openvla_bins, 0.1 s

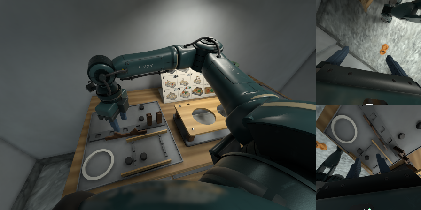R -141 66 433, 1 74 67, 23 -66 72, 46. L -459 282 72, 0 74 67, 69 49 -53, 110. Base. Head -34 42. Camera 536, 0 -74 -67

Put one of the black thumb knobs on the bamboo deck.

129 141 131 128 119 120 107 128 128 128 128 128 128 255 128 128 128 128 128
